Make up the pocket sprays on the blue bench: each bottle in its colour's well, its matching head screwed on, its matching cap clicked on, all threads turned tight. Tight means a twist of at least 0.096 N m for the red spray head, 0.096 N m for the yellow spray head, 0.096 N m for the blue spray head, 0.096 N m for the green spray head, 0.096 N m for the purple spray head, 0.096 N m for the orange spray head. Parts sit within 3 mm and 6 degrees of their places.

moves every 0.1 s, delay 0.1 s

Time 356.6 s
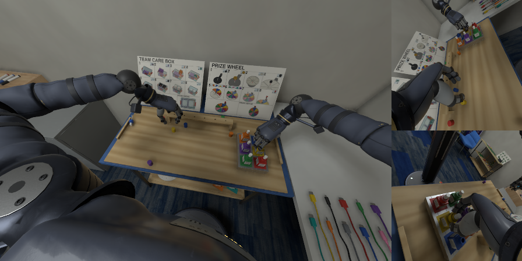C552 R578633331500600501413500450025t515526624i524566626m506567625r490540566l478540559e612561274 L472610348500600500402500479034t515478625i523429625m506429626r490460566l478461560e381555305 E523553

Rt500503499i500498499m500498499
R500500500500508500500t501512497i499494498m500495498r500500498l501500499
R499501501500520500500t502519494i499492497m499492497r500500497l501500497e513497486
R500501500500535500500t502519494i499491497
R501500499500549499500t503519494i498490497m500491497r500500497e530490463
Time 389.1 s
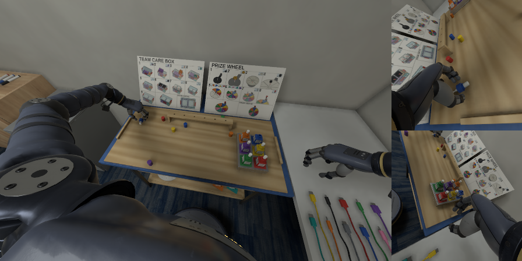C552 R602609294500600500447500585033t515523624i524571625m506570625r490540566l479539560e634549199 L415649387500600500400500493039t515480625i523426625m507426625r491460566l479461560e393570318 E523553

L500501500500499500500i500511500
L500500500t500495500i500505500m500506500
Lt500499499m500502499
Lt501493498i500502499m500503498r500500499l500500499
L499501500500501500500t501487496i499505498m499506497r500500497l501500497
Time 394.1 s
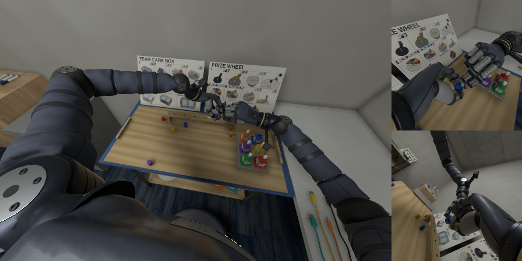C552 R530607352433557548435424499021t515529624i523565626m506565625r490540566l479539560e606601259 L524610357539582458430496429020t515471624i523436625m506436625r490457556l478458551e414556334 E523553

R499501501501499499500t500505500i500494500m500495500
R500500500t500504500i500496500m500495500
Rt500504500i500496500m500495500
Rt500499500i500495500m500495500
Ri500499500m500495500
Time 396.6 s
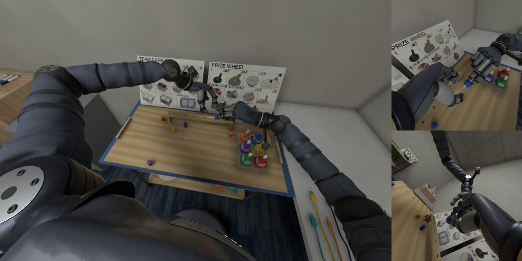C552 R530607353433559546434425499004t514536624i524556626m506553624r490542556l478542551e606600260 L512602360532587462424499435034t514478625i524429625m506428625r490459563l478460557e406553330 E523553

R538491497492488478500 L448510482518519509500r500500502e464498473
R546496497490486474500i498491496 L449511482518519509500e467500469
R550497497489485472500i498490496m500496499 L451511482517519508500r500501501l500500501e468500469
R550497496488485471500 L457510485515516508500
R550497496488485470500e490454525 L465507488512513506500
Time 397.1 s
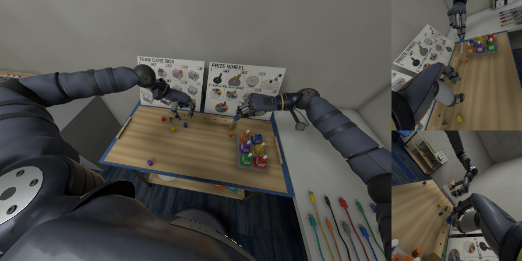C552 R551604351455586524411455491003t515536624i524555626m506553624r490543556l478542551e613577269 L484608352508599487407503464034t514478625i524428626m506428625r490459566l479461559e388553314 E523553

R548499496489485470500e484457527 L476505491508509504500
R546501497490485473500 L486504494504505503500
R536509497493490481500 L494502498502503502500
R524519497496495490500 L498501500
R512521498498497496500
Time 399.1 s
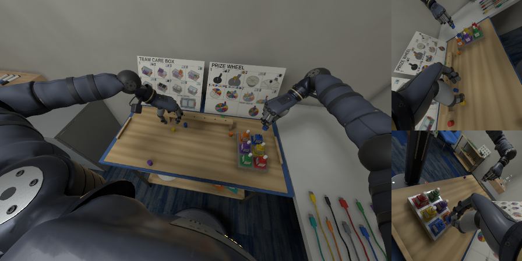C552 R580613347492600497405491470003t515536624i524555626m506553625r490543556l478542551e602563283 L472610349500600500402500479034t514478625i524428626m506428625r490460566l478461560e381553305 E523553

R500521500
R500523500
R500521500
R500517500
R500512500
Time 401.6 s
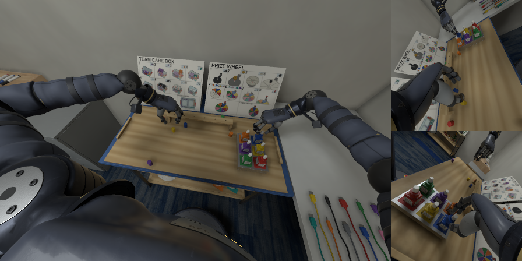C552 R581628348491600500401491504032t515524624i524570626m506573625r490542560l478540555e610573273 L472610349500600500402500479034t514478625i524428626m506428625r490460566l478461560e381553305 E523553

R498509498501490492500i500499500r500500502l500500502
R499507499501489495500t500502500i500498500m500499500r500499503l501499503
R500504500500492498500t500505500i500493500m500495500
R500502500t500505500
Rt500505500i500495500m500495500
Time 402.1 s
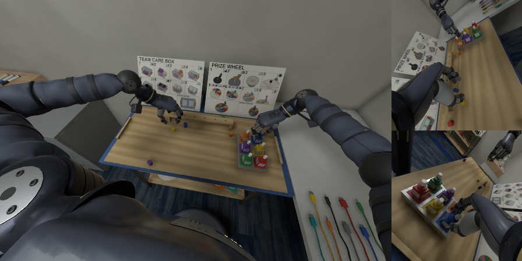C552 R580632347500600500401500489027t515526624i524567626m506569625r490540565l479539559e607572277 L472610349500600500402500479034t514478625i524428626m506428625r490460566l478461560e381553305 E523553

Rt500501500m500498500
R501500500500509500500t501510497i499494498m500497498r500500499l500500499e509497492
R500501500500521500500t502516495i499490497m500494497r500500497l500500497
R501501500500536500500t502517494m500493497l501500497
R501501499501548500500i499490497r500500497e535497461
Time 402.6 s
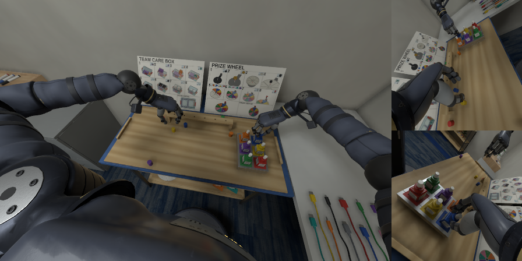C552 R581633347501600499400501503018t515530624i524563626m506564624r490540565l479539559e610572274 L472610349500600500402500479034t514478625i524428626m506428625r490460566l478461560e381553305 E523553

R500500499501550501500t502517494i498489496m500492497r500500497l501501497e532483465
R499499499501542501500t503519494e523470477
R499500501501536500500m499492497r500500497l500500498e513461491
R500500501500534500500r500501497l500500498e505453500
R501500500500530500500
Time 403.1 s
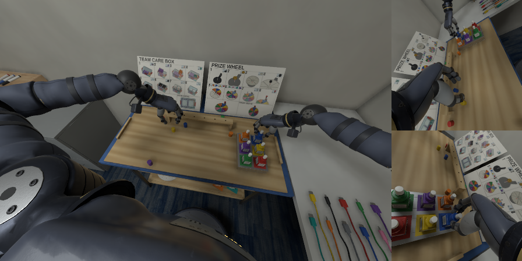C552 R580633347501600500431501573017t514531624i524562625m506564624r490540560l479540554e623561261 L472610349500600500402500479034t514478625i524428626m506428625r490460566l478461560e381553306 E523553

R501500499500526500500t503518494m500493498r500501498l500501498e495466507
R500501499500525500500
R500500500500525500500
R500500500500525500500t503517495i498490497r499501499l500501499
R500500500500531500500
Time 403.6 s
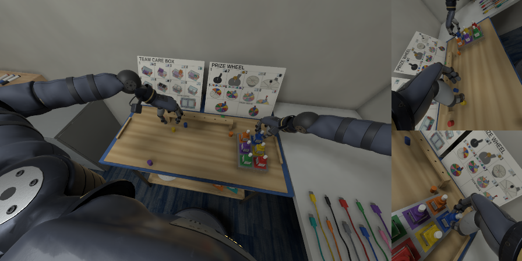C552 R580633347500600500474500597017t514531624i524562625m506564625r490541557l479541552e622545263 L472610349500600500402500479034t514478625i524428626m506428625r490460566l478461560e381553305 E523553

R501500500500539500500
R500500501500544500500t503516495i498491497m500494498r500501499e490514515
R500500501500551500500t503515495
R500500501500557500500m500495498r500501499e473509533
R500501500500560499500t503514496
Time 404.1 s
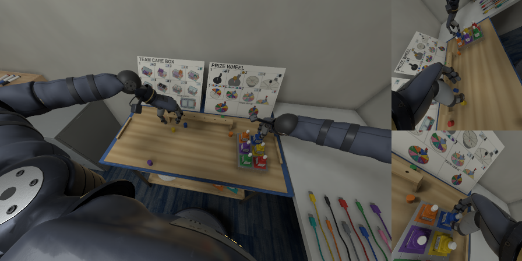C552 R580633347499600500544501590017t515531624i524562625m506564625r490542556l478542551e618553268 L472610349500600500402500479034t514478625i524428626m506428625r490460566l478461560e381553306 E523553

R499500501500560499500 L499499500
R499500500499561500500e460516533
R499500500499561500500
R500500499499561500500t503515495 L501500499
R499502499499558500500e462518519
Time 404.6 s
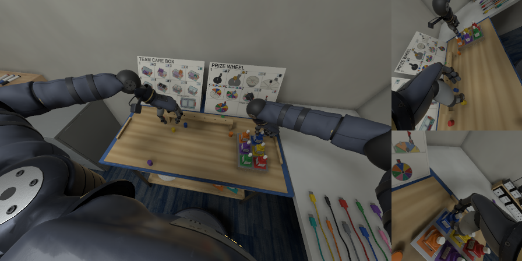C552 R581633348500600501600500501018t515530624i524562625m506564625r490543556l478542551e600560285 L472610349500600500402500479034t514478625i524428626m506428625r490460566l478461560e381553305 E523553

R499501499499548500500 L501500500
R499500499500535500500t502511497i499493498m500496498
R500500499500518500500t500503499i500498499m500499499
Rt500499500i500501500m500501500
R500499500t500498500i500502500m500502500
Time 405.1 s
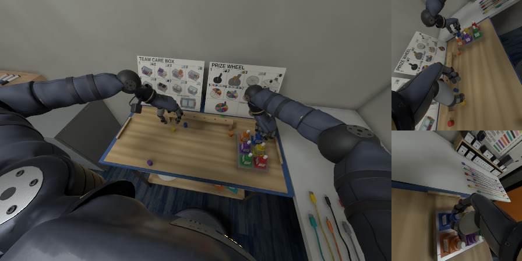C552 R580633347500600500573500432018t515530624i524563625m506564624r490543556l478542551e586567291 L472610349500600500402500479034t514478625i524428626m506428625r490460566l478461560e381553305 E523553

Rt500497500i500503500m500503500
R500500501t500497500i500504500m500504500
Rm500502500
Ri500503500r500499501l500499501
R501500499500497500500t500499500i499502500r500497503l500499504
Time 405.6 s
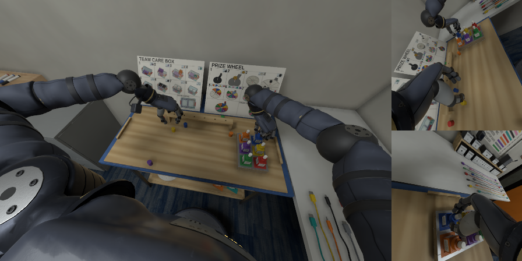C552 R580633347500600500573500432027t515526624i524567625m506568624r490543556l478542551e585567292 L472610349500600500402500479034t514478625i524428626m506428625r490460566l478461560e381553305 E523553

R501500499500485500500m500501501r500498506l500499503
R500499500500471500500r500499504l501499505
R500499500500456500500r500500503l501499504e528485488
R501500500500446500500t500499501r500500502l501499504
R501500499500442500500r500500502e539479477
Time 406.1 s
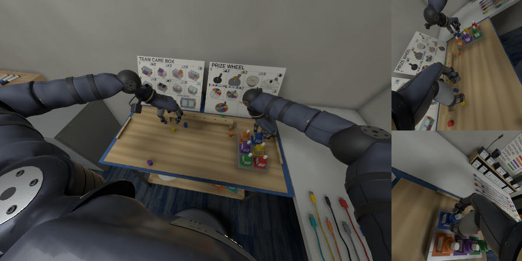C552 R580633347500600500594500466029t515525624i523569625m506569625r490540561l479540557e593563288 L472610349500600500402500479034t514478625i524428626m506428625r490460566l478461560e381553305 E523553

R500500499500441501500r500500502
R500499499500440501500r500500502l500500501e538481471
R500500499500440500500r500500502 Le500500500
R500499500500440500500r500500502
R500499500500442501500
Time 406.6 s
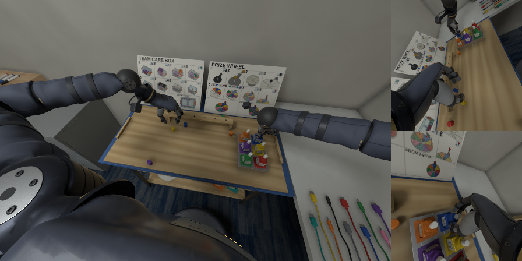C552 R580633347500600499573500568030t515524625i523569625m506569625r490540565l479539559e612553275 L472610349500600500402500479034t514478625i524428626m506428625r490460566l478461560e381553305 E523553

R500500499500448501500e521492473
R500500500501454501500e511484484
R500499502501461501500
R501499502500469501500
R502498502500476501500
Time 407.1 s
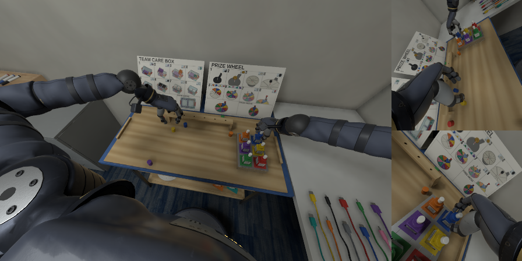C552 R580633347501600499490501600030t515524625i523569625m506569625r490540566l479539560e621546264 L472610349500600500402500479034t514478625i524428626m506428625r490460566l478461560e381553306 E523553

R502499501500479501500
R501500501500479500500e505515495
R500500501500478500500e510533489
R501500500500474500500e508543489
R501500500500469500500e502544493
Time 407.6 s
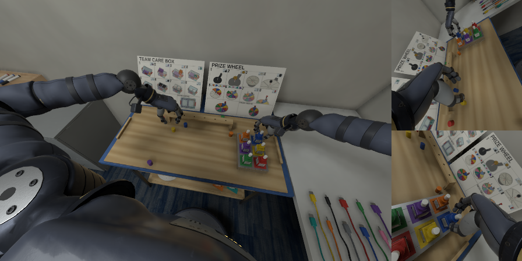C552 R580633347500600499451501587030t515524625i523569625m506569625r490540566l479539560e623550262 L472610349500600500402500479034t514478625i524428626m506428625r490460566l478461560e381553305 E523553

R500500499501466500500e495544501
R499500500501463500500e487541509
R500500500500455500500
R500501500500449500500
R499500501500454500500
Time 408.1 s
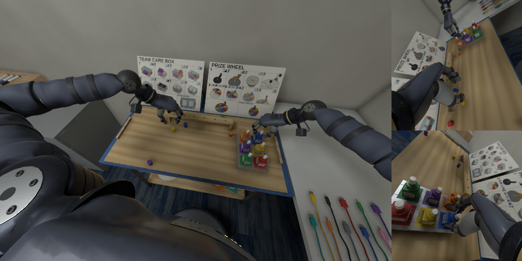C552 R581633347500600500408500539030t515524625i523569625m506569625r490540566l479539560e618571265 L472610349500600500402500479034t514478625i524428626m506428625r490460566l478461560e381553306 E523553

R499499501500465500500t500506500i500495500m500495500
R500498500500481500500
R501499500500494499500t500506500i500495500m500495500
Rt501504499i500498500
R500500500500503499500t501514495i499495498m500494497r500501498l500500498
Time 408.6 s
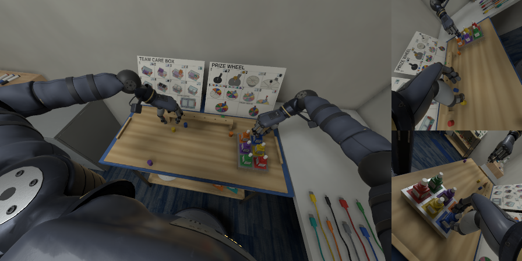C552 R580633347499600500401499488021t515529625i524565626m506565626r490540566l479539560e607572277 L472610349500600500402500479034t514478625i524428626m506428625r490460566l478461560e381553305 E523553

R499500501500515499500t502522492i499491496m499490495r500500497l501500497 L499500500
R500501500500528500500t502519494i499491497m499491496r500500497
R501500499500542500500t502519493i499490497m499490496r500500497l501501497
R501500499500551500500t503523491i498489497m500488495r500500497e534490462
R500500499501547501500r500500497l500500498e528474472 L501500500
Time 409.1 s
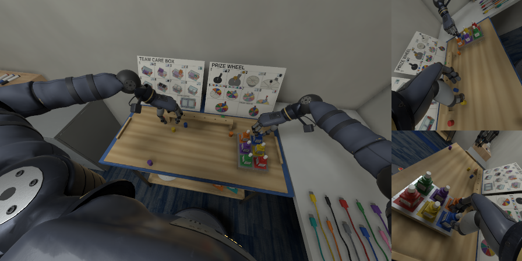C552 R580633347501600500403501526017t514532624i524564625m506564625r490540563l479539556e615573268 L472610349500600500402500479034t514478625i524428626m506428625r490460566l478461560e381553305 E523553

R500500500501539501500i498488497r500500497l500500498e518464485
R500500500500535500500t504522492l500500498e509457496
R500500500500532500500t503520493i498489497m499489496r500501497l500501498e503455503 L500500500
R501500499500528500500t503519494i498491497m499490496l500501498
R501500499500525500500t503517495i498492497m500491497
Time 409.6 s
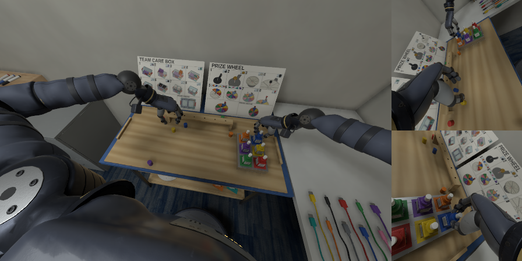C552 R580633347500600500445500584017t514532624i524563625m506564625r490540558l479540553e623555261 L472610349500600500402500479034t514478625i524428626m506428625r490460566l478461560e381553306 E523553

R500500500500524500500t503515495r499501499l500501499
R500500500500524500500i499493498m500492497 L500500500
R500500500500528500500t503514495r500501499
R500500500500536500500t503515495r500502499
R501500501500541500500t503516495i499492498e493513511
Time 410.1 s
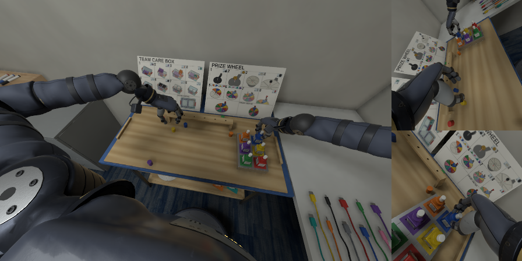C552 R580633347500600500488500599018t514531624i524563625m506564625r490542556l478542551e622548263 L472610349500600500402500479034t514478625i524428626m506428625r490460566l478461560e381553305 E523553

R500500501500547500500t503518494i499491497m500491496
R500500501500555499500t503519494e477510529
R499500500500559499500i498491497
R499500501500560500500e465512535 L499500500
R500501500499561500500 L500500500
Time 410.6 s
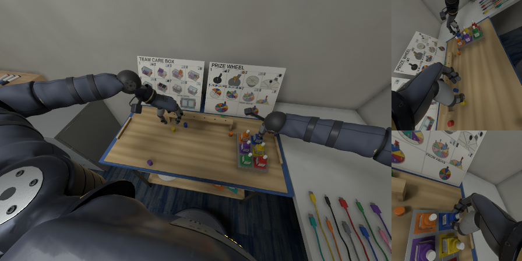C552 R581633347500600500571500571017t515531624i524563625m507564625r490543556l478542551e614555273 L472610349500600500402500479034t514478625i524428626m506428625r490460566l478461560e381553306 E523553

R500500500499561500500e459516532 L500500500
R499501499499561500500 L501500500
R499500500499560500500
R499500499499553500500
R500501499499542500500t503518494m499491497e470510513 L500500499
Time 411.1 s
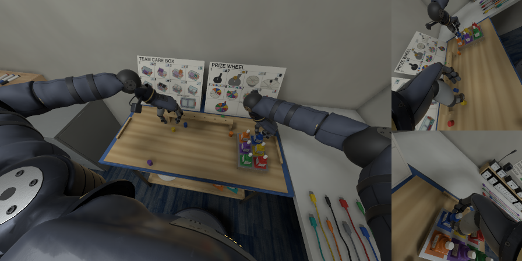C552 R581633347500600501595500468017t514531624i524563625m507564625r490543556l478542551e594564288 L472610349500600500402500479034t514478625i524428626m506428625r490460566l478461560e381553305 E523553

R500500499500527500500t502509498i499496499m500496499
Rt500499500i500501500m501500500
R500500499500502500500t500498500i500502500m500502500
R500500500t500498500i500503500m500503500
Rt500497500i500503500m500503500
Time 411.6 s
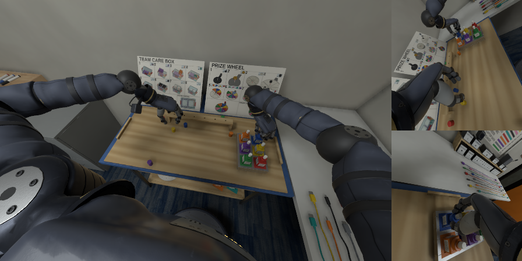C552 R580634347500600500573500432021t514529624i524564625m507565625r490543556l478542551e585567291 L472610349500600500402500479034t514478625i524428626m506428625r490460566l478461560e381553305 E523553

hold
hold
hold
R500500500500486500500t501499500i500501500r500500503l500500502
R500499500500471500500m499501500r500498506l500499503
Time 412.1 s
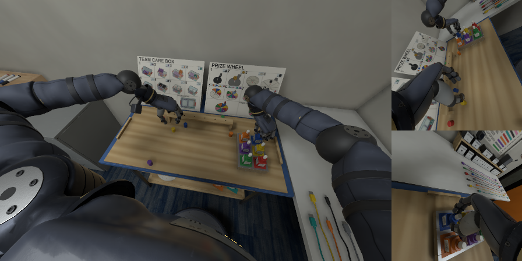C552 R580634347500600500573500432027t514526624i524567625m507568625r490543556l478542551e585567291 L472610349500600500402500479034t514478625i524428626m506428625r490460566l478461560e381553305 E523553

R501499500500457500500t501499500i500501500r500499504l501497504e529486487
R501500499500447500500t500499500i500501500r500498505l501498505
R501500499500441500500r500499504l500500503e539481478
R500500499500440501500r500498503l500500503
R500499499500441501500r500500502e539482470
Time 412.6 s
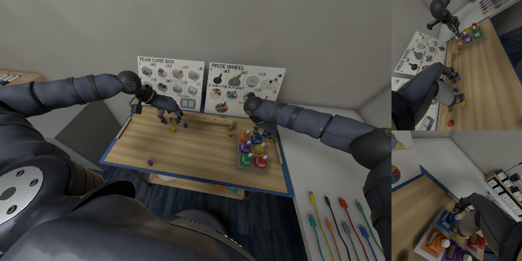C552 R581634347500600500600500506029t515525624i524569625m506569625r490541563l478539557e600561284 L472611349500600500402500479034t514478625i524428626m506428625r490460566l478461560e381553305 E523553

R500500499500441500500r500500502
R500500500500440500500l501500501e533486467
R500500500500441501500
R500498500500447501500e521488473
R500499500501454501500e512485483
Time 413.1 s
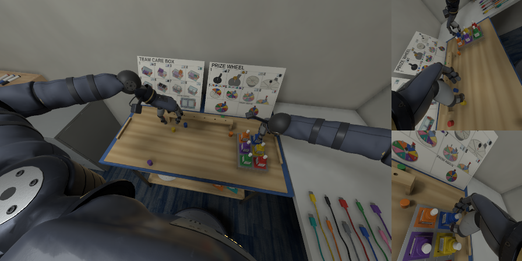C552 R580634347500600499540501592029t515525624i524569625m506569625r490540566l479539559e618553268 L472610349500600500402500479034t514478625i524428626m506428625r490460566l478461560e381553306 E523553

R500500501501460501500e503479494
R501500501500468501500
R501498502500475501500
R502499502500479501500
R501499502501479500500e504514497
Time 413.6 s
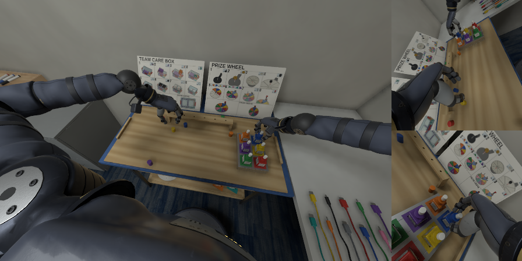C552 R580633347500600499473501596029t515525624i524569625m506569625r490540566l479539559e621543264 L472610349500600500402500479034t514478625i524428626m506428625r490460566l478461560e381553305 E523553

R500500501501478500500e509531491
R501501499500475500500e508542489 Le500501500
R501500500500470500500e503545493
R501499500500467500500e496545499
R500499500500463500500e488541507
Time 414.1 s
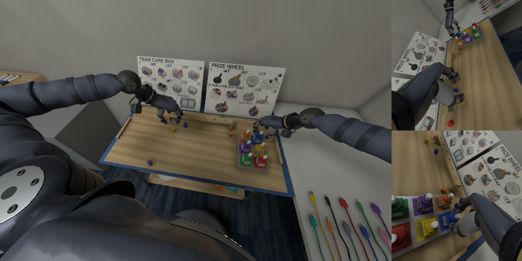C552 R580633347500600500434500576029t515525624i524569625m506569625r490540566l479539559e623559261 L472610349500600500402500479034t514478625i524428626m506428625r490460566l478461560e381553306 E523553

R500500500500454500500e476536521
R500501500500448500500
R499501500500453500500
R499499501500464500500t500504500i500496500m500495500
R499498500500480500500
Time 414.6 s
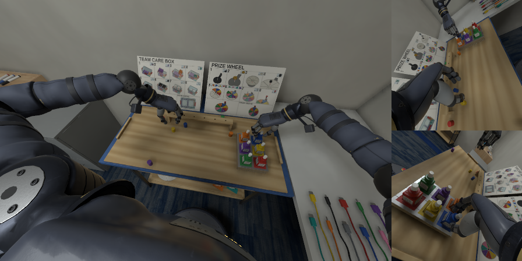C552 R580634347500600500400500506029t515525624i524569625m506569625r490540566l479539559e611573272 L472610349500600500402500479034t514478625i524428626m506428625r490460566l478461560e381553305 E523553

R500499500500494499500t500504500i500496500m500495500
Rt500504500i500496500m500497500
R501500500500503499500t500504499i500499500m500498499
R500500501500514499500t501512497i499496499m500494498r500500497l500500498
R500501501500528500500t502519494i499493497m500491496 L499500500
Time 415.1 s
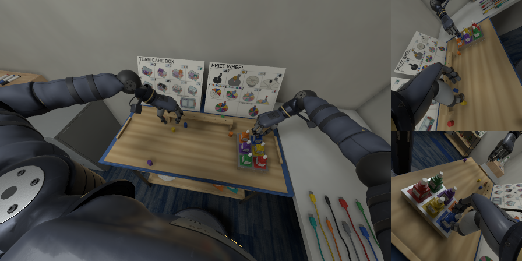C552 R580633347500600500401500490020t515529624i524564625m506564625r490540566l479539559e606573277 L472610349500600500402500479034t514478625i524428626m506428625r490460566l478461560e381553306 E523553

R500501500500543500500i499492497r500500497l501500497e533500464
R501500499500551500500t502520493i498491497m499490496r500500497e535491461
R500500499501548500500t502523492i498490497m499489495r500500497l501500498
R500500499501541500500t503523491r500500497l500500498e520485475
R500500500501538500500t503524491i498488496m500487495r500500497l500500498 L500500501
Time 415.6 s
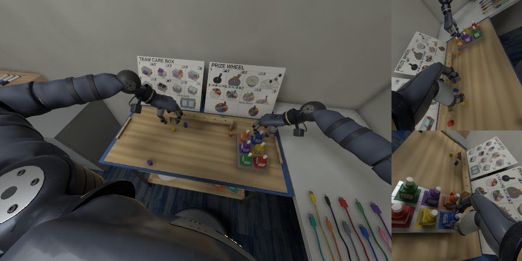C552 R580634348501600499419501559017t515531624i523563624m505563625r490540562l479539556e620571261 L472610349500600500402500479034t514478625i524428626m506428625r490460566l478461560e380553306 E523553

R500500500500535500500t502523491l500500498e509480491
R500500499500533501500t502522492r500501497l500501498
R500500499500532501500i499489497m500488495l500501498
R500500500500533500500t501521493m500489496
R500500500500537500500t501519493i499490497m500490496r499501499l500501499e496504506
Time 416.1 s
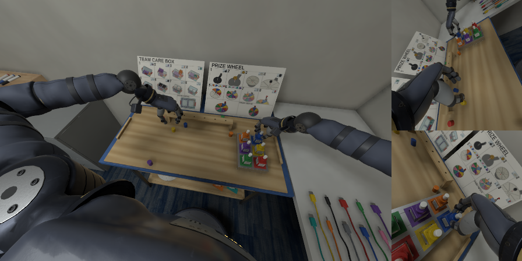C552 R580634347500600500469500595017t515531624i523563625m506563625r490541558l479540552e625564256 L472610349500600500402500479034t514478625i524428626m506428625r490460566l478461560e381553305 E523553

R500500500500542500500t501518494i498491497
R500500501500546500500t501516495i498492498m500491497r500501499l500501499
R500500501500553500500t501515495i499493498r500501499e479513527
R500500501499558499500i499493498m500492497r500502499
R500501500499560499500
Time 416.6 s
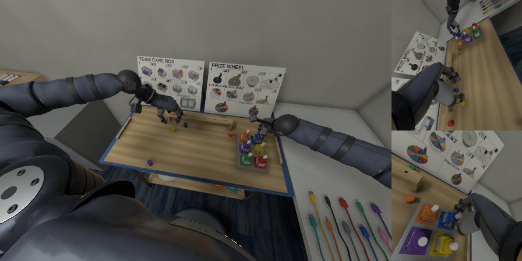C552 R580634347499600500546500589017t515531624i524563625m506563625r490542556l478542551e620568263 L472610349500600500402500479034t514478625i524428626m506428625r490460566l478461560e381553306 E523553

R499501500499561499500e460514537
R499501499499561500500m499491496
R499501500499561500500t502516495e455507534
R499501499498561500500t502517495i499492498e457494531
R499500499498557500500e459485530
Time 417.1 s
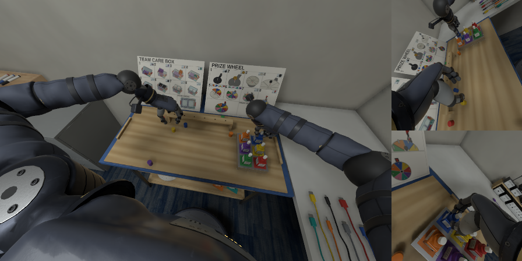C552 R581634348499600501600501499017t515531624i524563625m506563625r490543556l478542551e600575281 L472610349500600500402500479034t514478625i524428626m506428625r490460566l478461560e381553306 E523553

R499500499499547500500t502518494
R499500500500534500500t501512497i499495499m500494498
R500500499500517500500t500503499i500499499m500498499
Rt500499500i500501500m500501500
Rt500498500i500503500m500502500
